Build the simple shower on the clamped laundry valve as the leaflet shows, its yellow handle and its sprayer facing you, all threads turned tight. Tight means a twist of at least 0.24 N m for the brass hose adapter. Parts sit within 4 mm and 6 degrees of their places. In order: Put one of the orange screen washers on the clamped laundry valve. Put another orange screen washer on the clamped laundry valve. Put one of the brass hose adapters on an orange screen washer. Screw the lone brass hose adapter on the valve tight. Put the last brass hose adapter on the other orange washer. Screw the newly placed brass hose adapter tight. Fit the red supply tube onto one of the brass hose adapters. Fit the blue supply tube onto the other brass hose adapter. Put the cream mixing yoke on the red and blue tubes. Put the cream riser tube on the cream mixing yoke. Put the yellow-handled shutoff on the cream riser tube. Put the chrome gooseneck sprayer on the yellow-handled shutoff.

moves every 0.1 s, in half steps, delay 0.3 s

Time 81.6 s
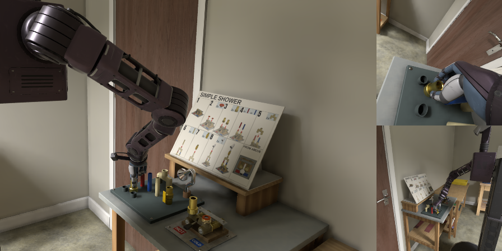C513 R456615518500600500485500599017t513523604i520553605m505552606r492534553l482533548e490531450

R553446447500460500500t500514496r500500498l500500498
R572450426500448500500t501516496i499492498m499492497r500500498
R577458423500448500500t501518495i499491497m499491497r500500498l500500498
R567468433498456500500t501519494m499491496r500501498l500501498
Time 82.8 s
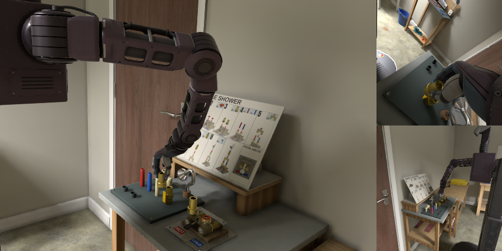C513 R486595488500600501424499566016t512523604i520553605m505552605r492535548l482534543e506498438

R591466409500438500500e506524434
R591474407500438498500e502524450
R579506419498444498500e498540486
R558550440498454500500e491558521
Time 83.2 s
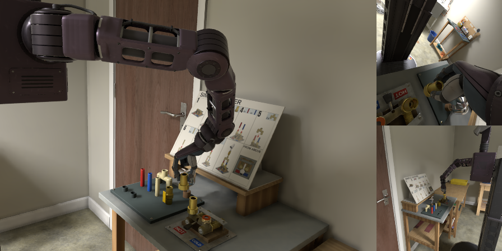C513 R504587470500600501405499530016t512523604i520553605m505552605r492535547l482535543e509497424

R532572466498470500500e487568534
R512568488500486500500e485558534
R500544498
hold
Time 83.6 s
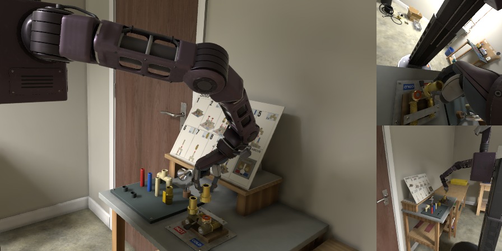C513 R518591454500600500400500496016t512523604i520553605m505552605r492535547l482535543e509504419

hold
hold
R498500502
hold
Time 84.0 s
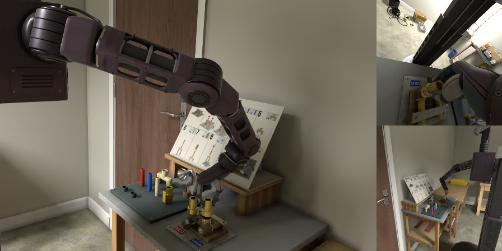C513 R519599454500600500400500493016t512523604i520553605m505552605r492535547l482535543e507512424

hold
R496502499
R496508499500502498500
R496512499
R498512500
